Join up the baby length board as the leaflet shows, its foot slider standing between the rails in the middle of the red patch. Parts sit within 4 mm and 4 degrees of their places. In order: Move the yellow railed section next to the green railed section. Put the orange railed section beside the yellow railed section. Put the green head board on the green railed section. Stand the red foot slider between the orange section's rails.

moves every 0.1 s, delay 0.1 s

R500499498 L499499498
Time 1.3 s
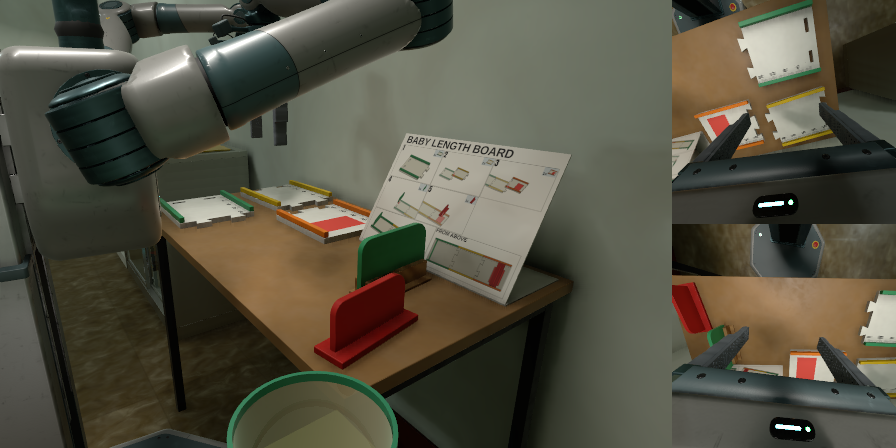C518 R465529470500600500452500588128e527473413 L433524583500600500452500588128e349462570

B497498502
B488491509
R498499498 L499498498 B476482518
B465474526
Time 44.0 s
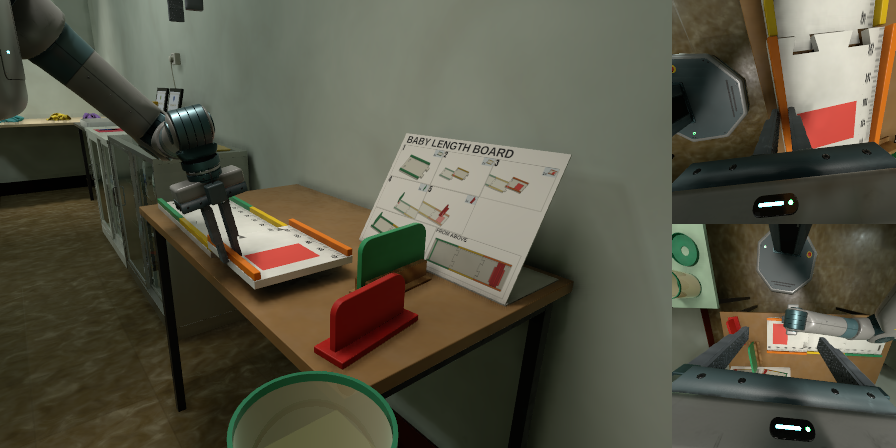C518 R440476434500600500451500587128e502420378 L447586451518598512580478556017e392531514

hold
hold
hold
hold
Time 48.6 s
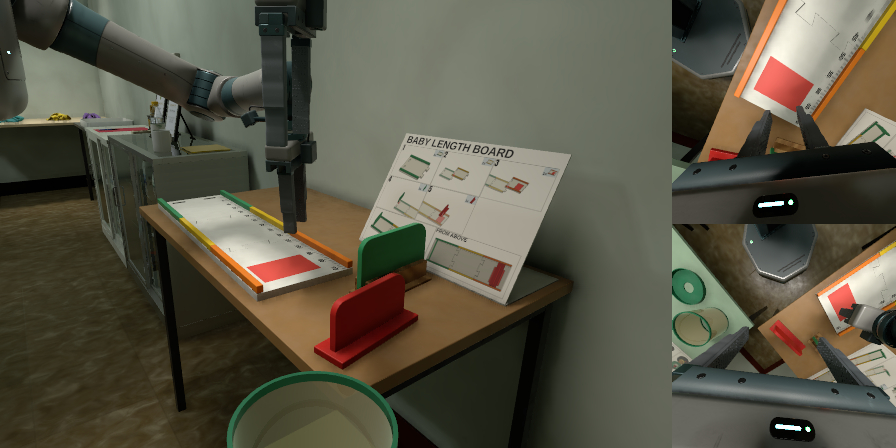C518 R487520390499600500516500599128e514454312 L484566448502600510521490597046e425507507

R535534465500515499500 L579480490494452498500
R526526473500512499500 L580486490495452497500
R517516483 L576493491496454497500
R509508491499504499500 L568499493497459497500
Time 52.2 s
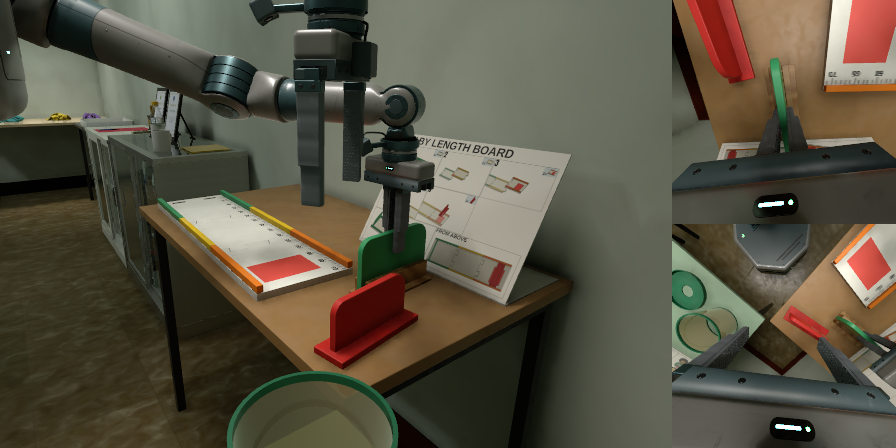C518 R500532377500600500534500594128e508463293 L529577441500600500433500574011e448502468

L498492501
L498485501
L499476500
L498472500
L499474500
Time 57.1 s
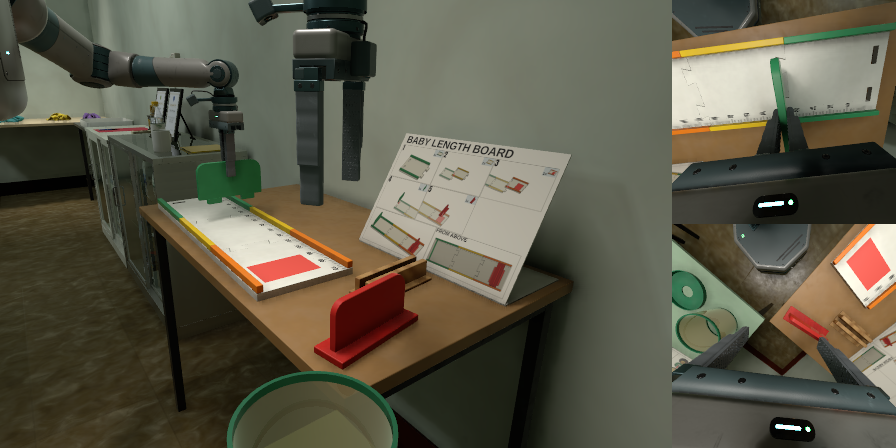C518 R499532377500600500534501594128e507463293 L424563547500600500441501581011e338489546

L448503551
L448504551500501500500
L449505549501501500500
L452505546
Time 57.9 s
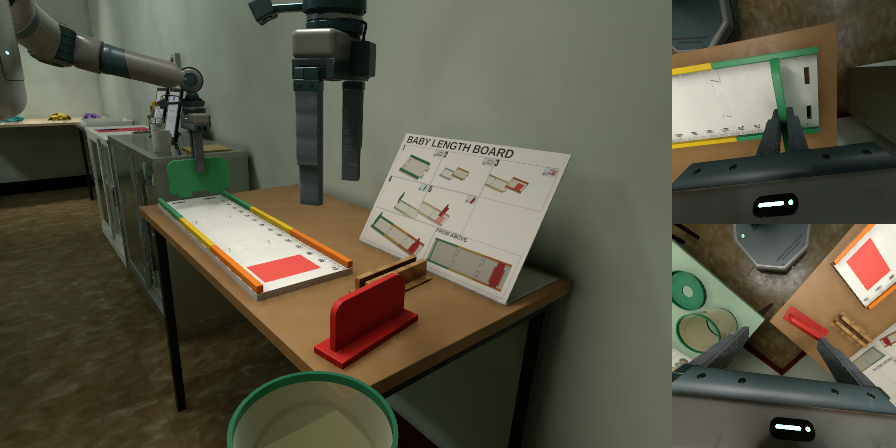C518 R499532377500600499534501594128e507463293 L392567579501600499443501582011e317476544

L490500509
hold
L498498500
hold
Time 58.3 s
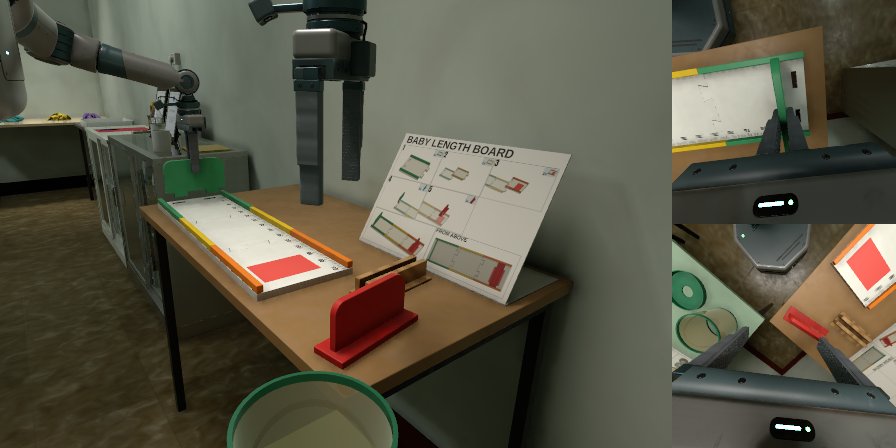C518 R499532378500600499534501594128e507463293 L389567582500600500443500582011e317476544

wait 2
L500498498500500499500
L501498497
hold
L501498498500500500500
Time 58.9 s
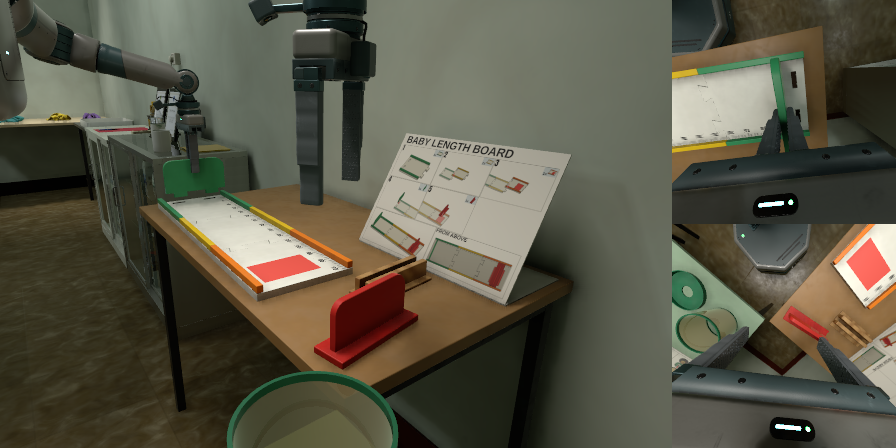C518 R499532378500600499534501594128e507463293 L389567582500600500443501582011e317476544

hold
hold
hold
L499498498
L499498499
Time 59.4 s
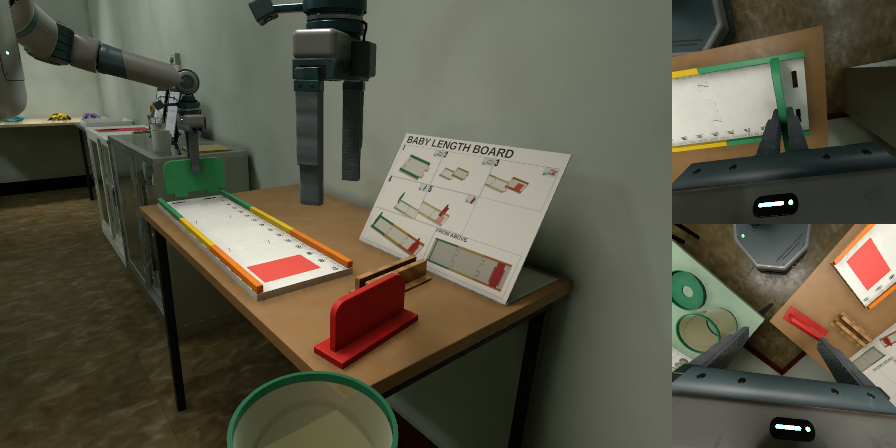C518 R499532378500600499534501594128e507463293 L390567582500600500443501582011e317476544

L495500504
L490503511
L487507516
L487510517
L489511514
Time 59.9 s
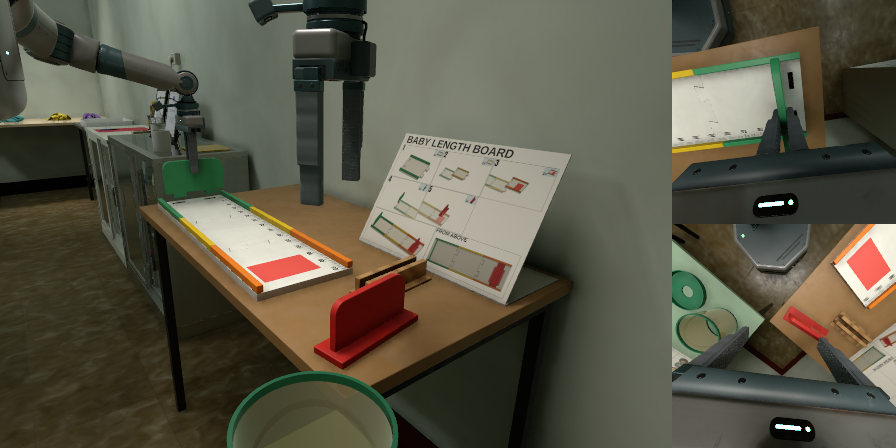C518 R499532377500600499534501594128e507463293 L387569585500600499443501582011e317476544

L492510509
hold
L498502501
hold
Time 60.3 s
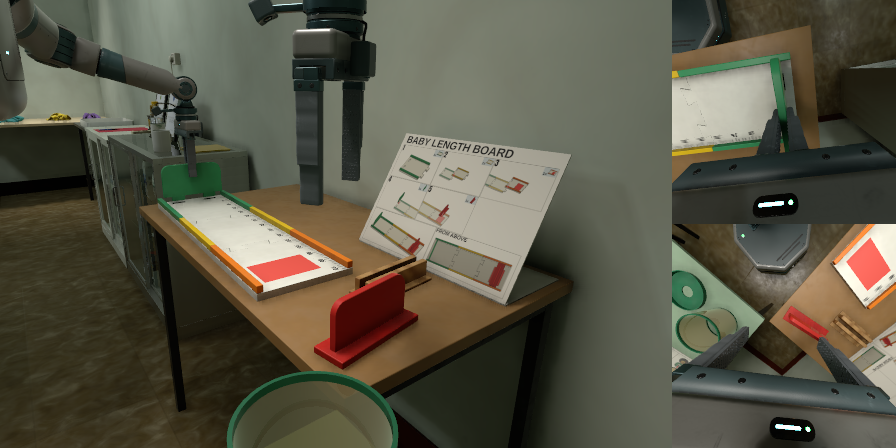C518 R499532378500600499534501594128e507463293 L385572589500600499443501582011e317478544

hold
hold
L499500500
L499501500
L500503500
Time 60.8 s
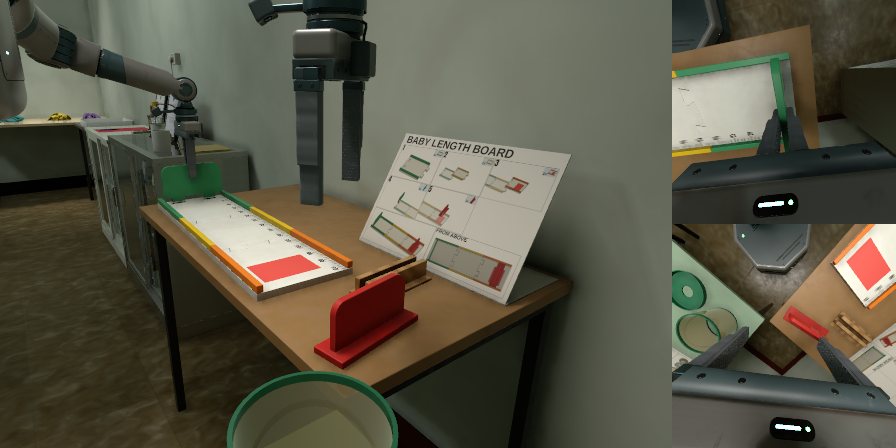C518 R499532378500600499534501594128e507463293 L384573589500600500443501582011e317478544

L500504499
L500505499
L499506499
L499507499
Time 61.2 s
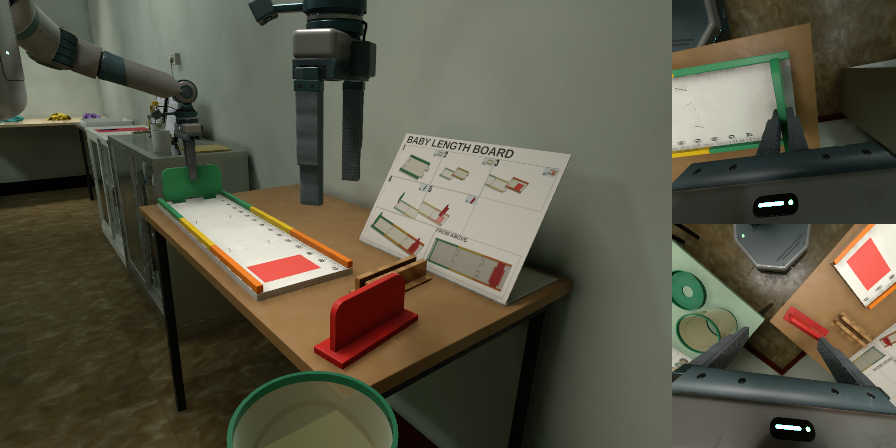C518 R499532377500600499534501594128e507463293 L385575589500600499443501582011e318479544

L499507499
L499506499e506502502
L499505499
hold
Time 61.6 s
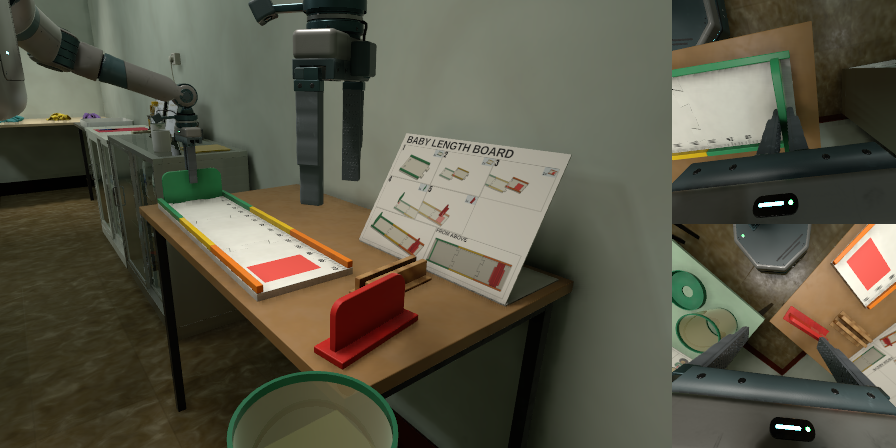C518 R499532377500600499534501594128e507463293 L385578589501600499443501582011e319480544

hold
hold
hold
L499501499500500500524
hold
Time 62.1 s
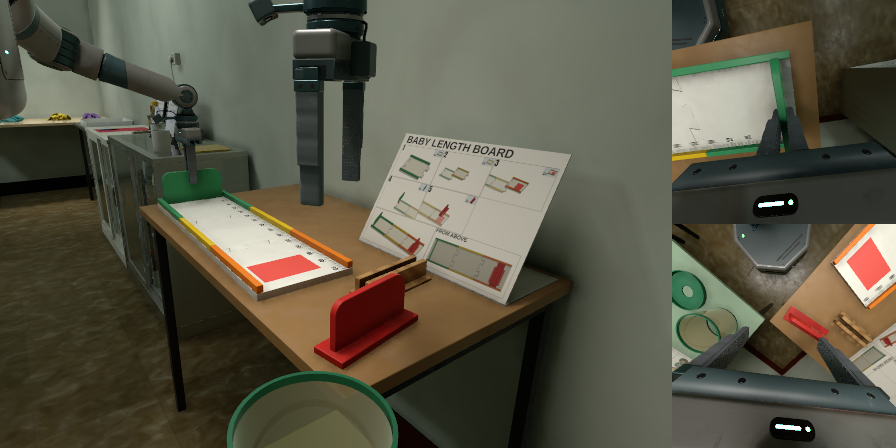C518 R499532377500600499534501594128e507463293 L385578589501600499443501582011e319479544

hold
hold
R501503500501497500460 L500494498
R504511504501490500460 L500485498
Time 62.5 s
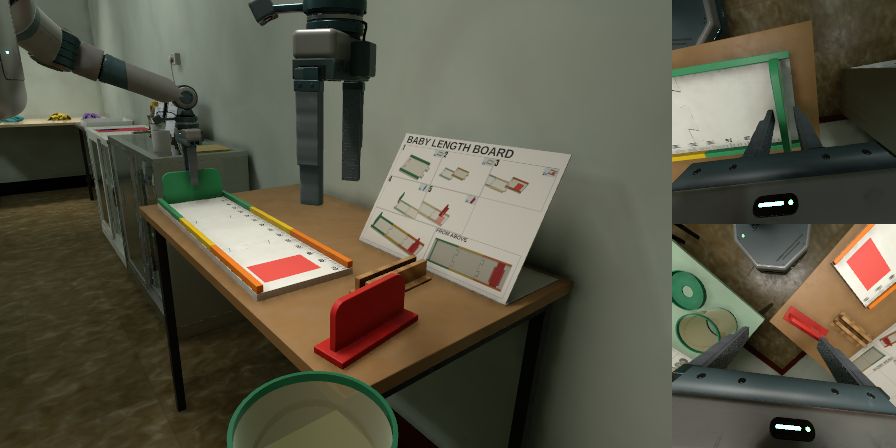C518 R499532378500600499534501594128e508463293 L384578589500600499443501582035e319480544

R508522510501481500460 L500473499
R513533517500471500460 L500460499
R517541522500462500467e510517526 L500453499
R519548526500456500500e511518530 L499451499
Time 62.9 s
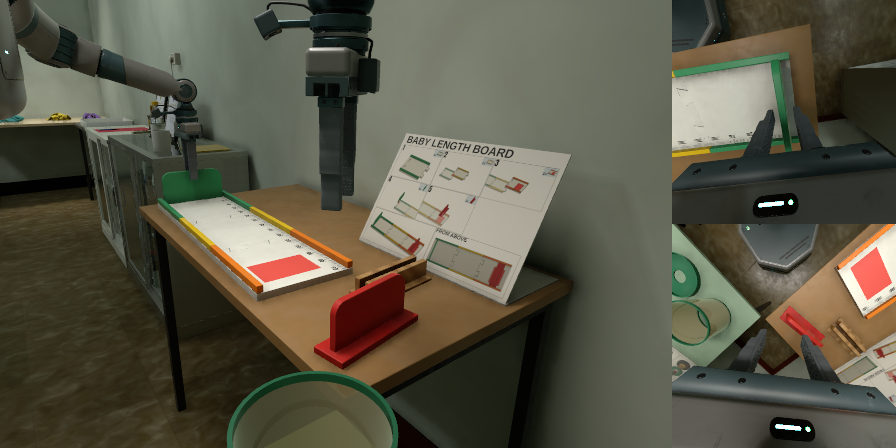C518 R501538380500600500518500598050e509466296 L384572589501600500443501582035e318477544

R521552528501453499500 L500456499
R521554529501451499500 L499465499
R520551527501453499500 L500476498
R518546524501458499500 L499486498
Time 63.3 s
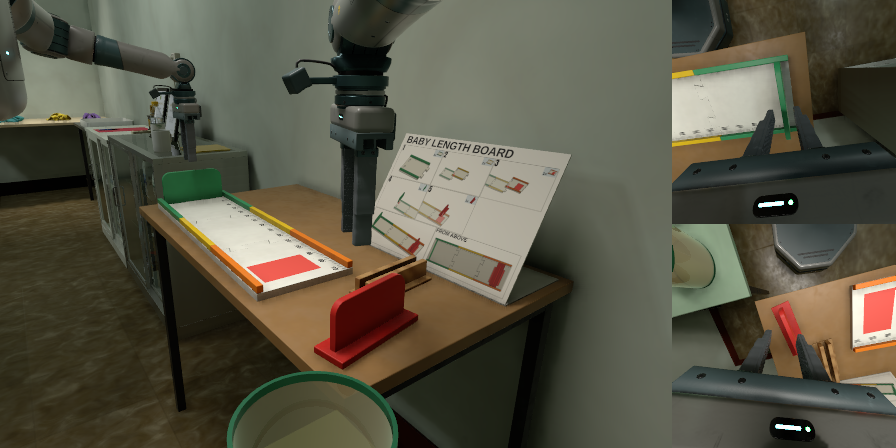C518 R508553389499600500470500595046e512472305 L385558589501600500443501582035e315472543

R515536519501466500500
R511526514501475499500
R507516508501484499500
R503509504
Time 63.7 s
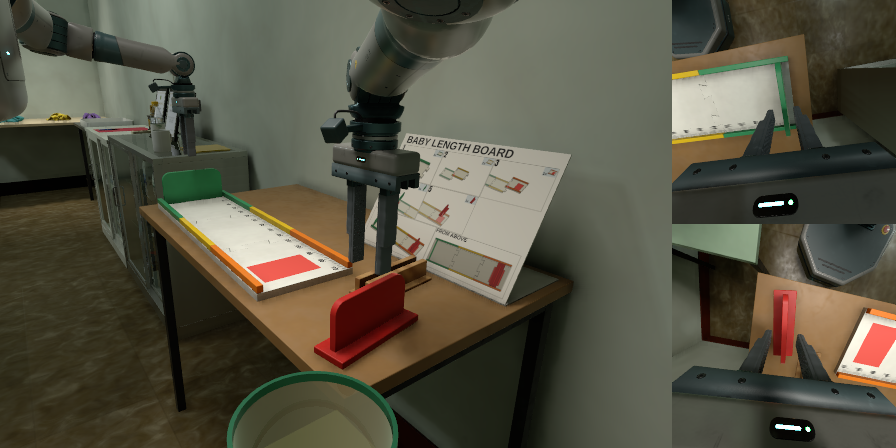C518 R513567396499600500434500575046e513478314 L384555589500600499443501582035e314471543

hold
hold
hold
hold
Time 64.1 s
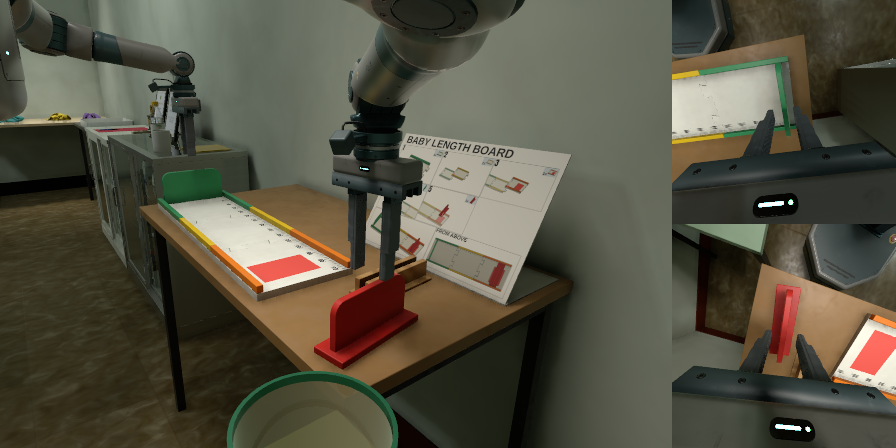C518 R514569398500600500429500570046e514479315 L384555589500600499443501582035e314471543

hold
hold
R500499497
hold
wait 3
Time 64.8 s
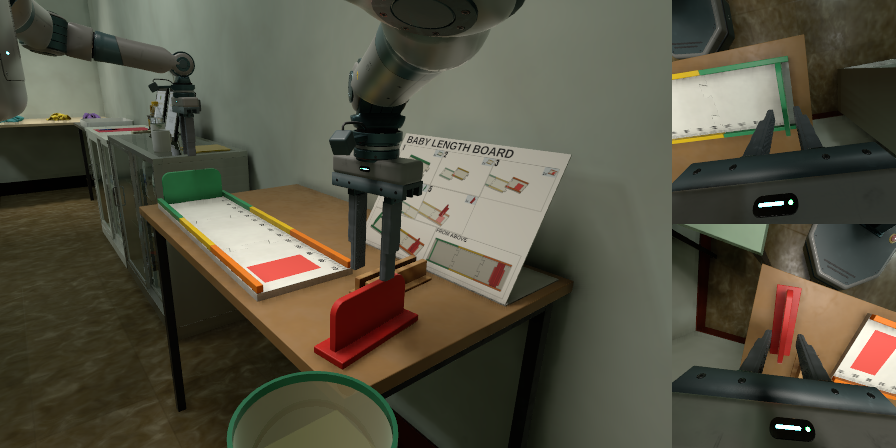C518 R514569397500600500429500570046e513479315 L384555589500600499443501582035e314471543

R500511499
R500522499
R500533498
R500535498
R500530499500499500500
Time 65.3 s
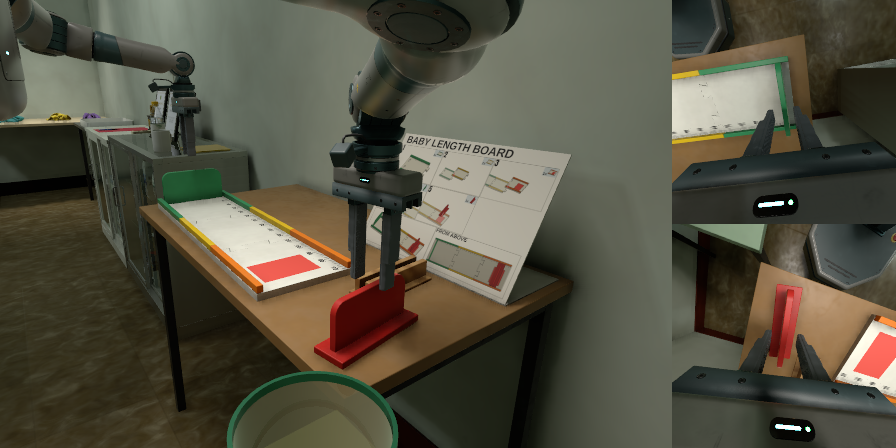C518 R514574397500600500429500570046e513482315 L384555589500600499443501582035e314471543

R499524499
R499516499
R499511499
hold
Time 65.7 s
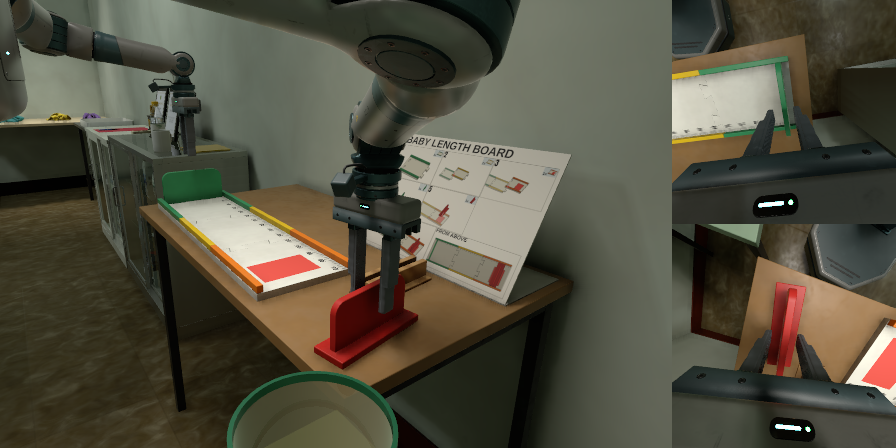C518 R514583397500600500428500570046e512486317 L384555589500600499443501582035e314471543

hold
hold
R500499499500500500460
R500499499500500500460
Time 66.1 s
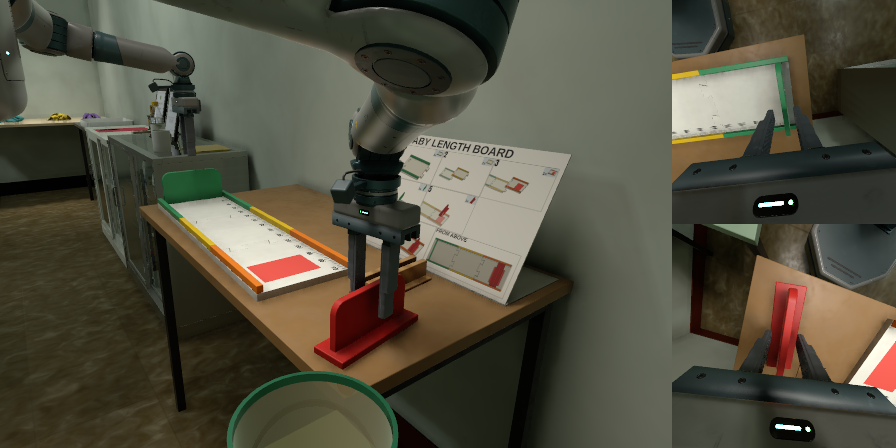C518 R514585397500600500428500570046e512487317 L384555589500600499443501582035e314471543

R500499499500500500469
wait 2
R499497499
R499495499
R499492499
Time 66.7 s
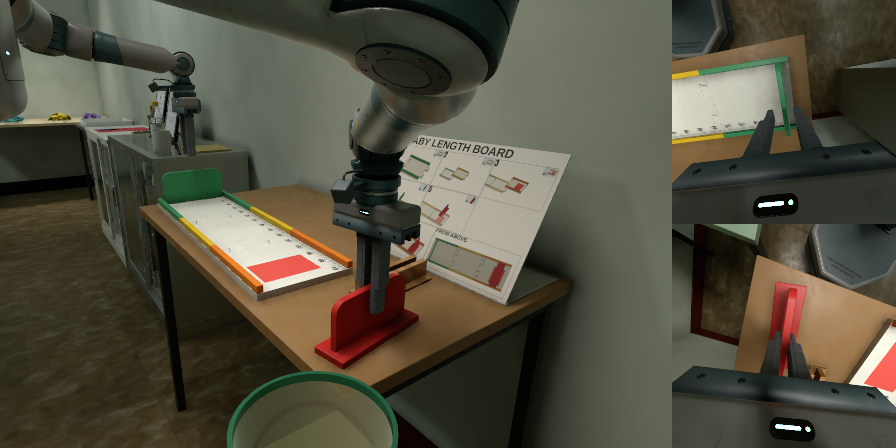C518 R514585397500600500428500570011e512487317 L384555589500600499443501582035e314471543

R500491498
R500491498
R500493498
R500495499
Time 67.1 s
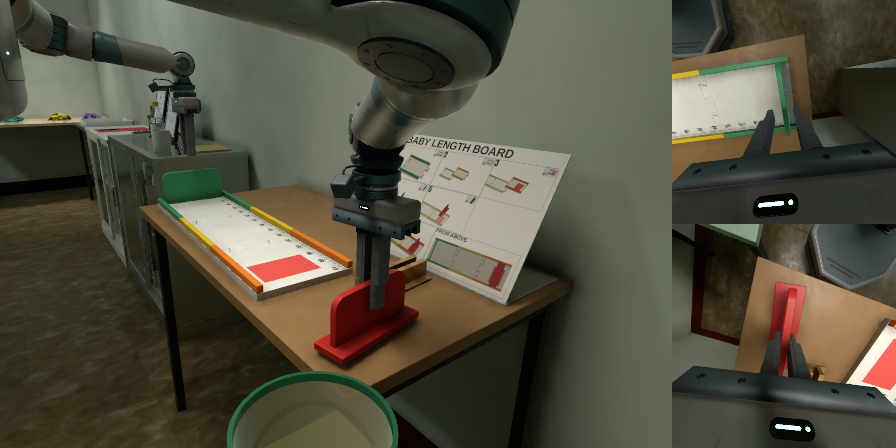C518 R514582397500600500428500570011e512486317 L384555589500600499443501582035e314471543

hold
hold
hold
R497490503501502500500
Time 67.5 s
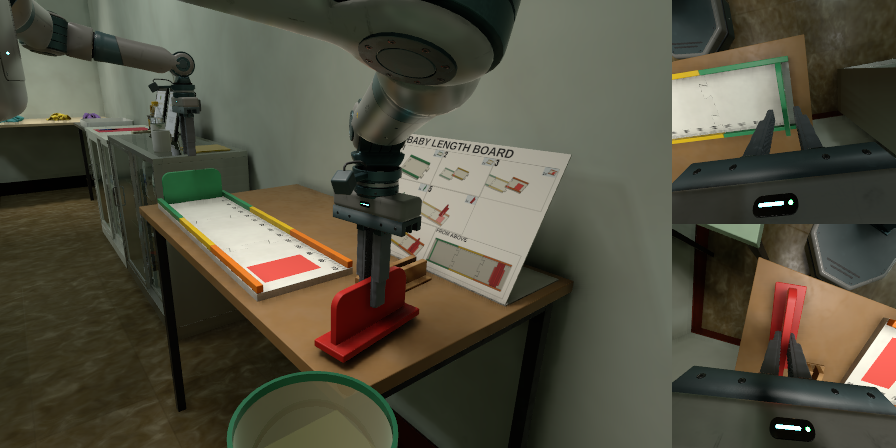C518 R514582397500600500428500570011e513486317 L384555589500600499443501582035e314471543

R495480508501503500500
R491468517500505499500e506485514
R486462526500507500500e508482524
R478464538500507500500e508487537
